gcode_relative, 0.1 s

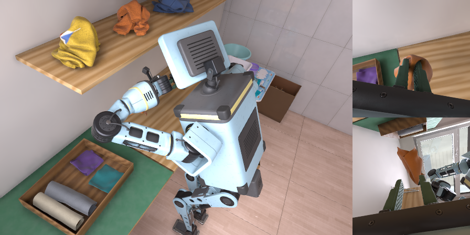R 431 -196 253, 10 99 -8, -99 10 -1, 32. L 447 89 387, 75 -16 -64, -37 -90 -22, 11. Base. Camera -135 844 1149, 31 -65 -69, -85 -51 10

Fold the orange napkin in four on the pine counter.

T2 G91 G1 X0.0 Y0.0 Z0.0 A0.0 B0.0 C0.0 S6.3
M100 (base) 0.0 -13.6 0.0
